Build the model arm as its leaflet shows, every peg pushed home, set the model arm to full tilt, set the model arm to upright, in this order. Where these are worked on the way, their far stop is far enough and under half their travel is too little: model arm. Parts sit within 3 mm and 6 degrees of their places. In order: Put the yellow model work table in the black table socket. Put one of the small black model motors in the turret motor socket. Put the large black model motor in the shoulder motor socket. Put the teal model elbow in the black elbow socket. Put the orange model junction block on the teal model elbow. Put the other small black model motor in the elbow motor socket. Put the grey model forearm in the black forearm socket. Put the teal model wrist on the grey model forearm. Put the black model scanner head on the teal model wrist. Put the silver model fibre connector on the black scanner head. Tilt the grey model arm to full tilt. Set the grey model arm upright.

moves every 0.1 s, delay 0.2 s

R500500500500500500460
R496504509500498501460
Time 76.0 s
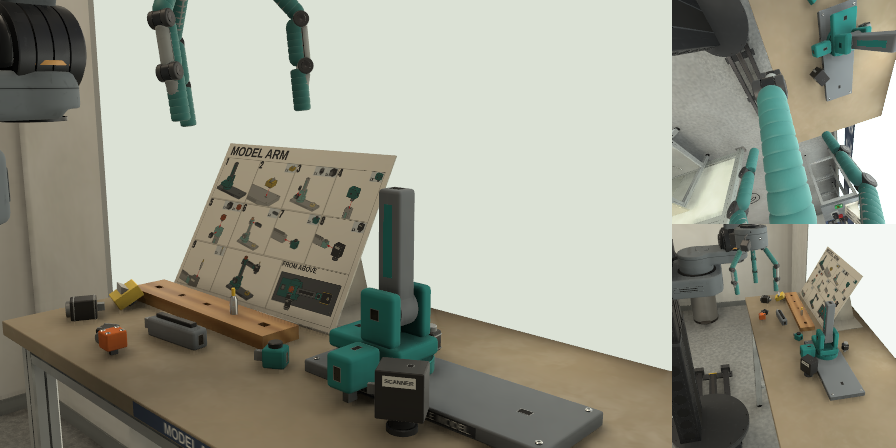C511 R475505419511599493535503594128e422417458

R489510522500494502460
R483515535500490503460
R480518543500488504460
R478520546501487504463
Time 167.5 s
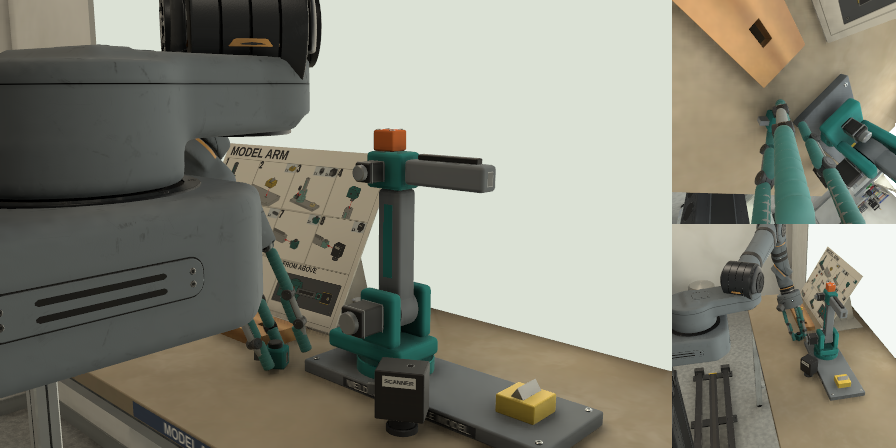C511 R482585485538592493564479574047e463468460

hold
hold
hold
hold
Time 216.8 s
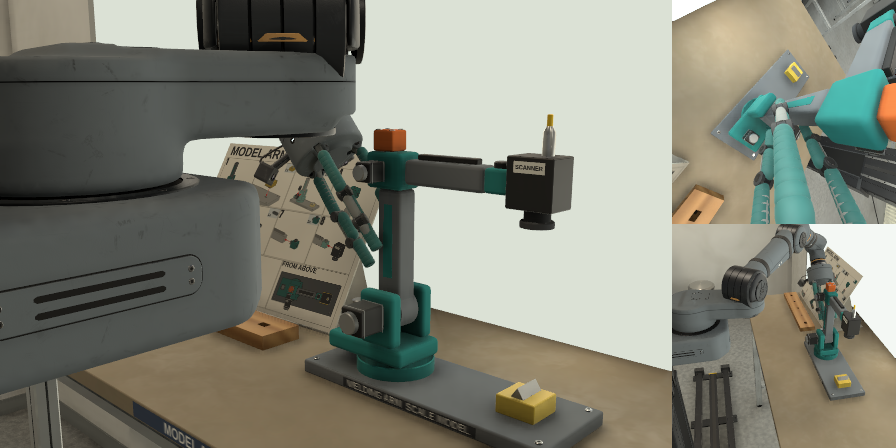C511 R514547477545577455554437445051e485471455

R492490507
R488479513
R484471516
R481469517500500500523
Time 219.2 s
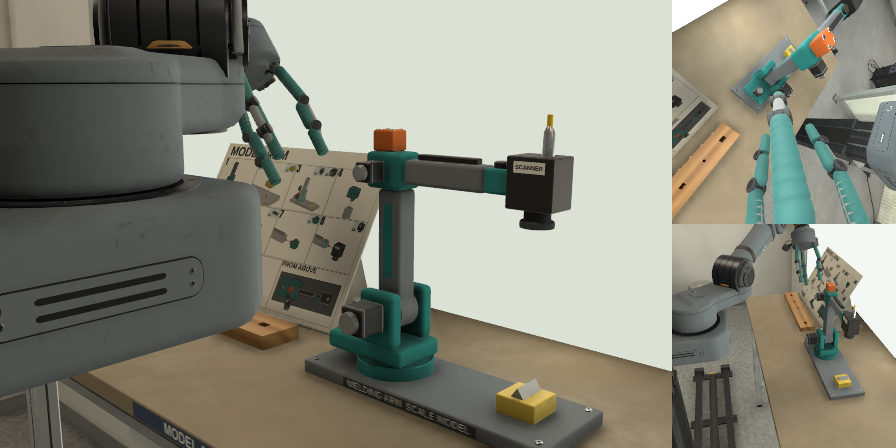C511 R484521492543580457556439443074e460461466

hold
hold
hold
hold
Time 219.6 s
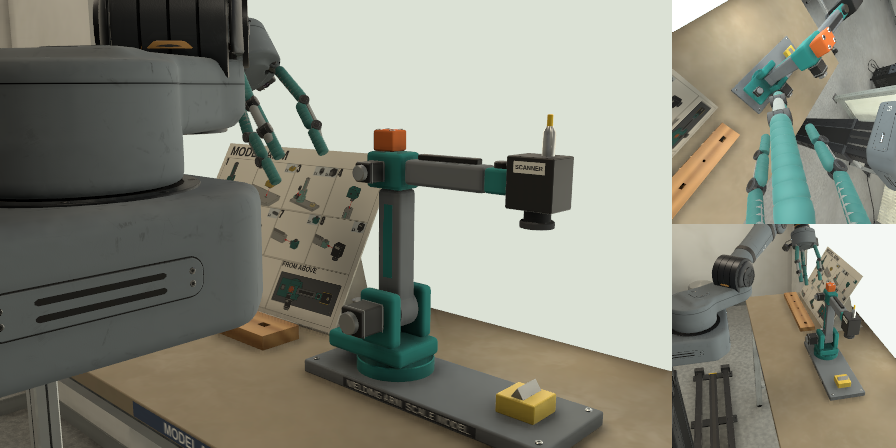C511 R484521492543580457556439443074e460461466

hold
hold
hold
hold
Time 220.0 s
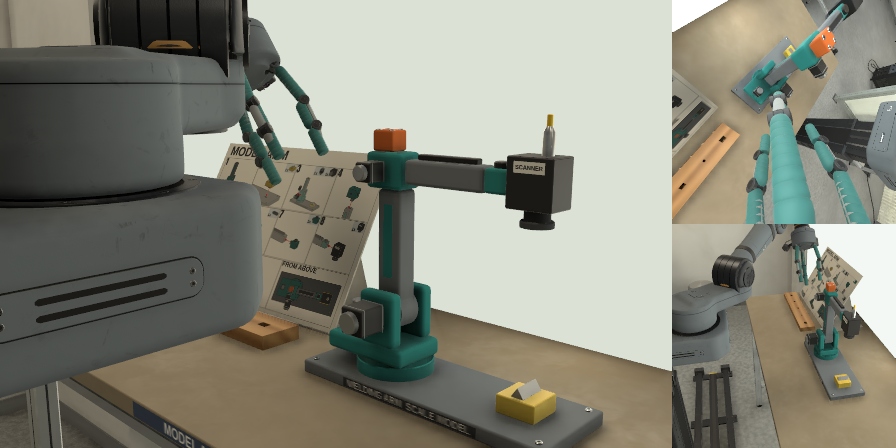C511 R484521492543580457556439443074e460461466

done
